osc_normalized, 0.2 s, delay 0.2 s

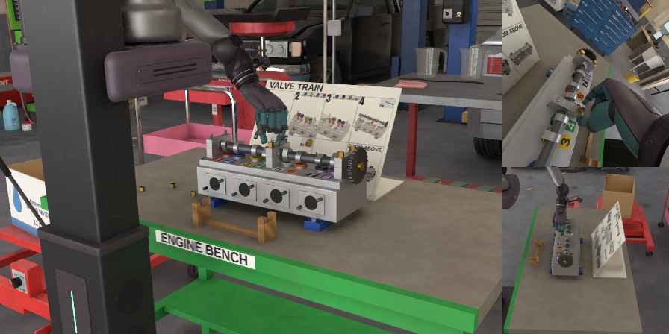R 407 -38 177, 0 1 -100, -7 -100 -1, 13, tips 15 27 124, 15 67 125, 7 44 72, -10 41 64, -21 39 59. Base. Camera -735 -826 499, 77 57 -27, 59 -81 -3

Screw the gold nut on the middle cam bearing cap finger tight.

[0.010, -0.005, 0.000, -0.004, 0.002, 0.624, 0.73, 0.000, 0.000, 0.000, 0.000, 0.000, 0.000, 0.000, 0.000, 0.000, 0.000, -0.006, 0.004, 0.000, 0.000, 0.000, 0.000, 0.000, 0.000]
